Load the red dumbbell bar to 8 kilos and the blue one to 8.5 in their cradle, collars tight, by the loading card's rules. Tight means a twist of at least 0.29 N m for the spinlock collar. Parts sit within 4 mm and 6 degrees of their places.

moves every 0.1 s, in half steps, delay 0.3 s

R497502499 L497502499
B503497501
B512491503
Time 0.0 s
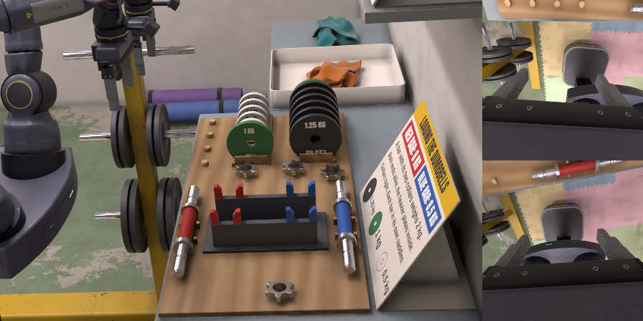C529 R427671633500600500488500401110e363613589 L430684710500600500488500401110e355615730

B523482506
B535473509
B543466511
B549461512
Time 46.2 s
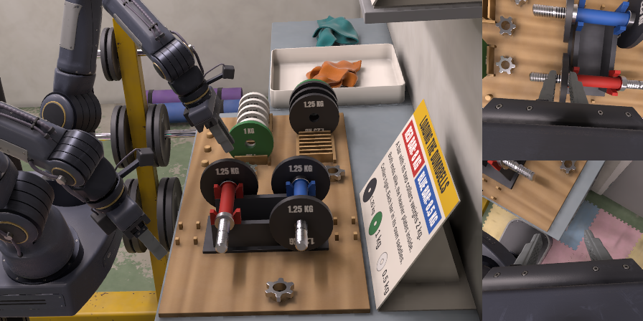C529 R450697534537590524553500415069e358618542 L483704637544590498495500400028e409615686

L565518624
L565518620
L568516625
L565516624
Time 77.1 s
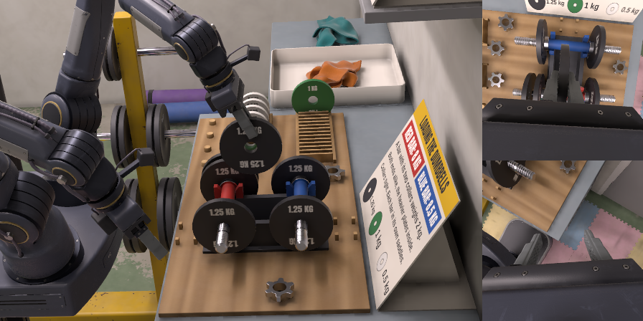C529 R450697534537590523553500415069e358618542 L495688614543590498495500400013e419616672

L460512395
L462526400
L462540400
L465546406
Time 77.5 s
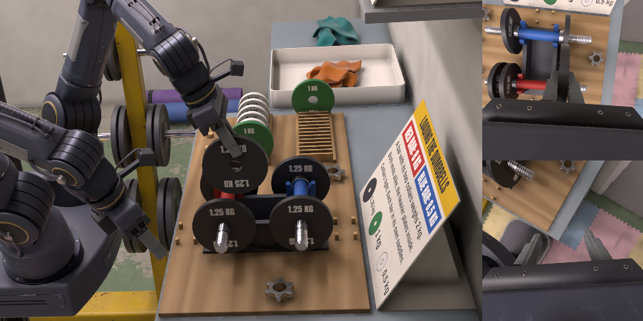C529 R450697534537590523553500415069e358618542 L487687591543590498495500400013e423618658

L472566434
L482586464
L492600493
L496594506
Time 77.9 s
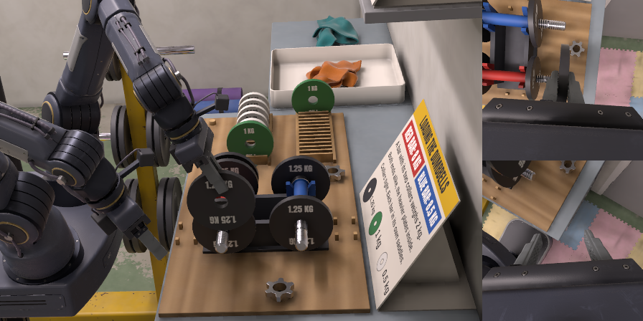C529 R450697534537590523553500415069e358618542 L480695570543590498495500400013e426623641

L498572519
L498546523
L498520519
hold
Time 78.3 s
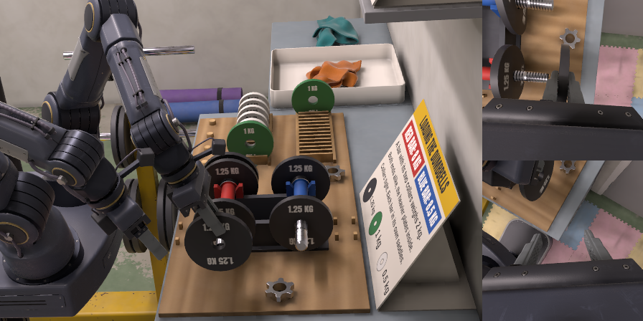C529 R450697534537590523553500415069e358618542 L478715565543590498495500400013e428628632

hold
hold
hold
hold
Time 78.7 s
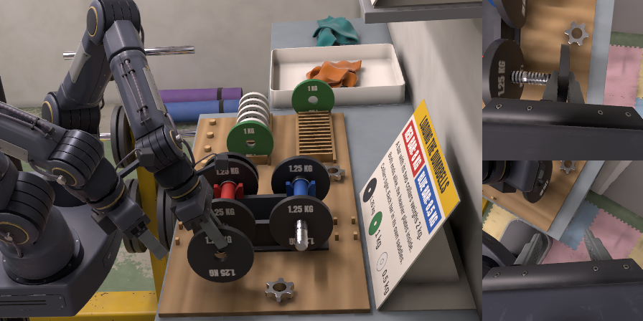C529 R450697534537590524553501415069e358618542 L478722568543590498495500400013e429629632

L496494506
hold
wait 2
L496492506
L497490512
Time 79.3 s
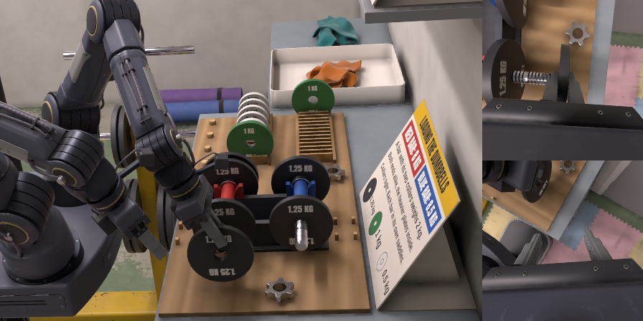C529 R450697534537590524553501415069e358618542 L478722568543590498495500400013e429629632

L498492519499500498500
L499494525
L497494535
L498494546e501484535
L500494551
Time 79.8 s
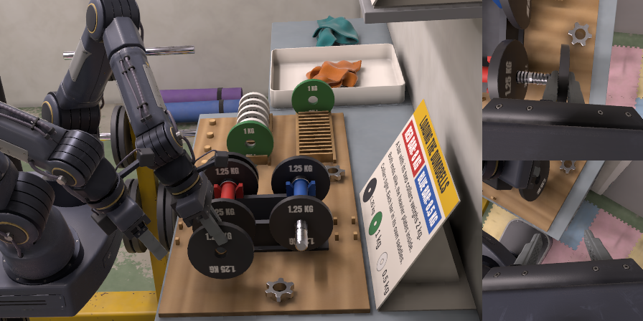C529 R450697534537590524553501415069e358618542 L478722570543590498495500400013e428628633

L500494551
L500494545
L499502534500500500510
L498502519500500500506
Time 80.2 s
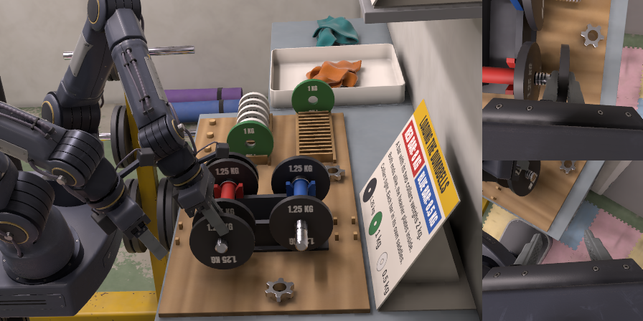C529 R450697534537590524553501415069e358618542 L479722579544590497495500400013e429625639

hold
hold
hold
hold
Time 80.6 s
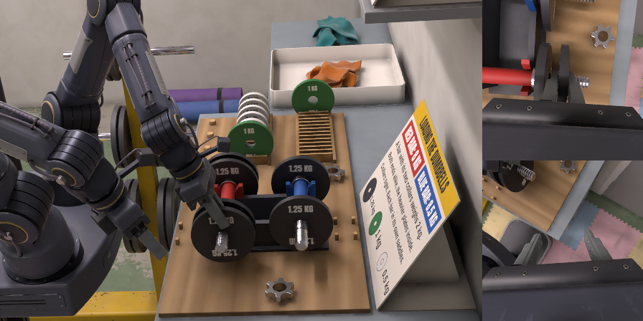C529 R450697534537590524553501415069e358618542 L479722584544590497495499400021e428623644

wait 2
L497480504
L497452504
L499422503
L498412510500500500510
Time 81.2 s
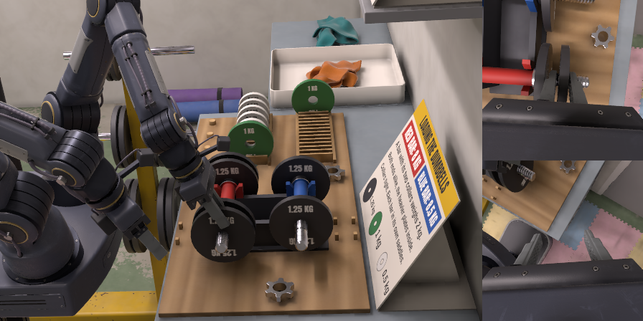C529 R450697534537590524553501415069e358618542 L479721585544590497495500400019e428623644

L501430542
L504458581
L509488614
L509506632
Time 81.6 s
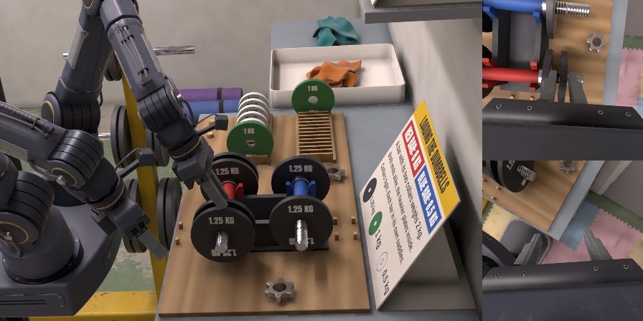C529 R450697534537590524553500415069e358618542 L479708585544590497495500400019e425620650

L509516636
L507516632
L508516634
L509518636
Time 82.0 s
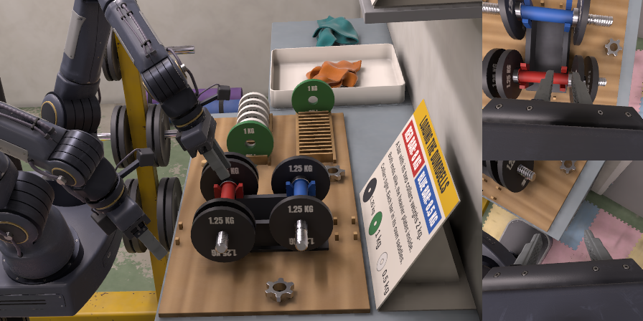C529 R450697534537590524553501415069e358618542 L480703602543590497495500400029e419616667

L508518634
L508518634
L509520636
L509522636
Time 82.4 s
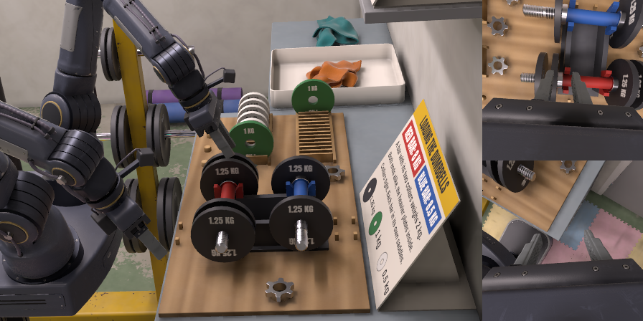C529 R450697534537590524553501415069e358618542 L483706633544590497495500400029e410614683

L509522632
L508522630
L509520623
L507520610
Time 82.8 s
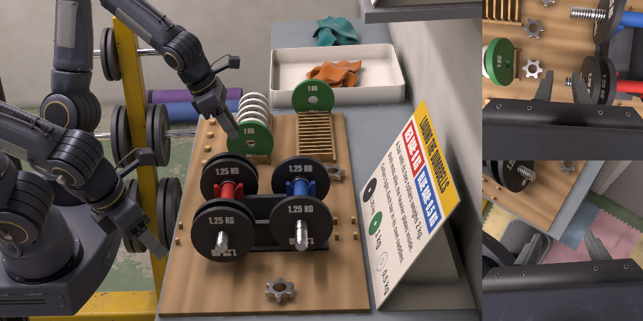C529 R450697534537590524553501415069e358618542 L484709657543590497495499400029e401615692

L505518587
L503516556
L501510529
hold
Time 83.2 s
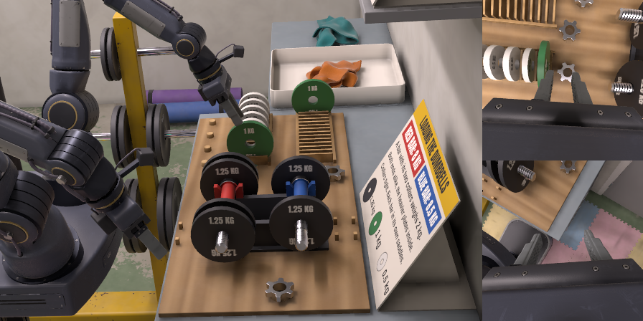C529 R450697534537590523553500415069e358618542 L486714686543590497495499400029e399616695

L498502501
hold
hold
hold
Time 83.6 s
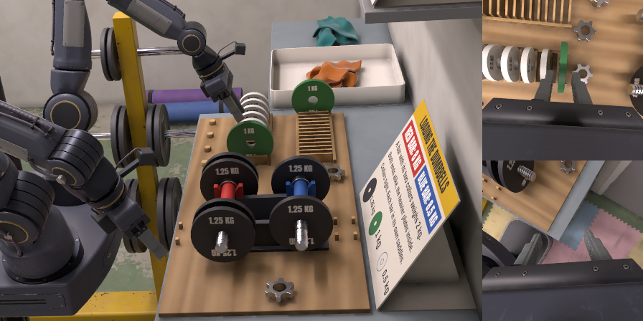C529 R450697534537590523553500415069e358618542 L487716693543590497495500400029e400616696

L499502498
L498502496
hold
L499502498
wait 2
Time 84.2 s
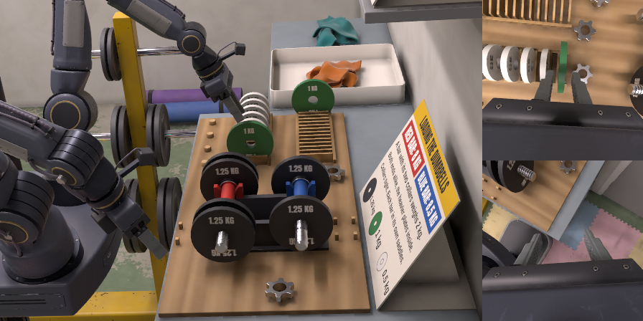C529 R450697534537590523553500415069e358618542 L487716693543590498495500400029e400616695

L507516501
L514532502
L522548500
L524552499
L520548499
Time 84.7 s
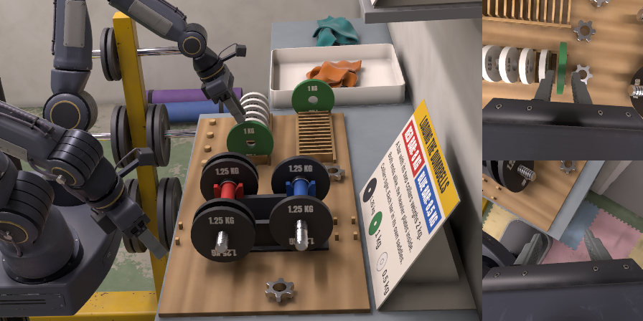C529 R450697534537590523553500415069e358618542 L488718693543590498495500400029e401616695

L513536500
L507518501
hold
hold
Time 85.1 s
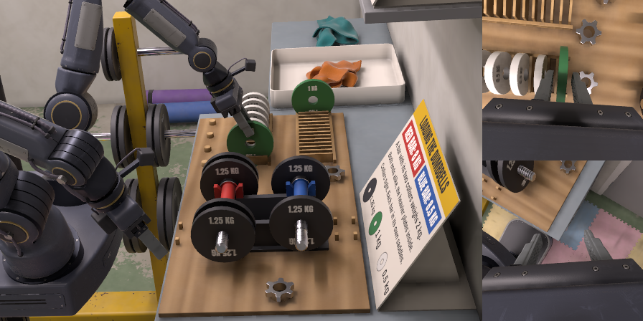C529 R450697534537590523553500415069e358618542 L493727693543590497495500400029e412619695

L497502499502500499478
hold
L499502498500500500500
hold
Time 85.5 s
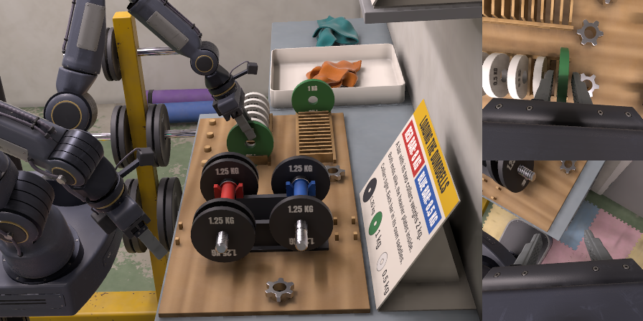C529 R450697534537590523553500415069e358618542 L493729693543590498495500400029e415620696

hold
hold
L497502499
hold
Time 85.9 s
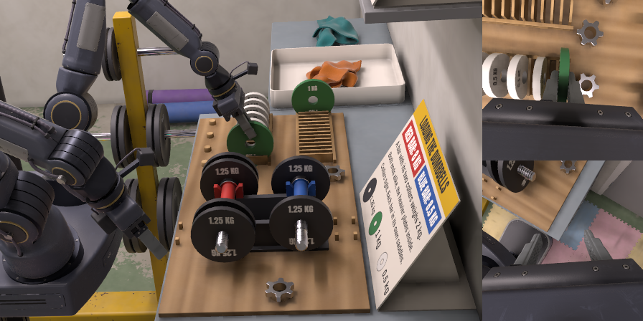C529 R450697534537590523553500415069e358618542 L494729693543590498495500400013e415620695

hold
L497488499
L497474499
L500448500
L501430497
L509418487
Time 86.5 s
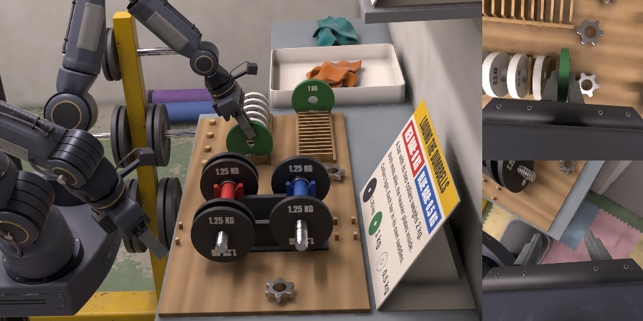C529 R450697534537590523553500415069e358618542 L493729693543590498495500400013e415620695

L524428471
L553458445
L574492424
L583508410
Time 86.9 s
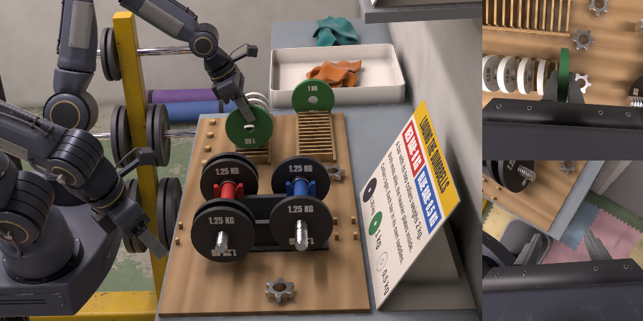C529 R450697534537590523553500415069e358618542 L494715691543590498495500400013e407617695

L581508411
L575508417
L565512424
L545518438
